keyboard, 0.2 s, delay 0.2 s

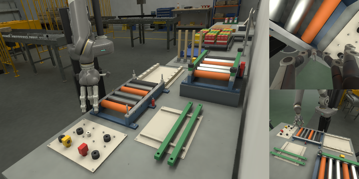R -248 452 795, 0 100 -5, 1 -5 -100, 12, tips 0 -20 175, 30 106 171, 0 16 178, -30 97 176. Base. Camera 538, -4 45 89, 100 8 0

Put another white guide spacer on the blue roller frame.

> x1 thumb 0 -5 1 index 0 0 1 middle 0 8 2 ring 0 2 0
